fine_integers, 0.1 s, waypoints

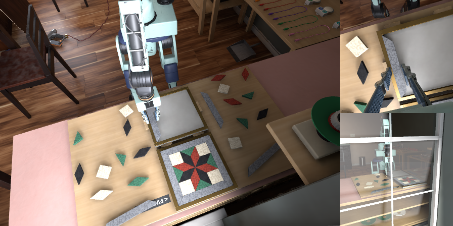R 485 -26 52, 0 0 -100, -17 99 0, 35. Base. Camera 960 16 870, -51 5 -86, 16 99 -4
48451,-2591,5151,-2709,31294,36,3454,0,0,0

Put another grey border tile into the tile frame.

49438,-2751,6651,-2799,31284,95,3454,36,-30,4
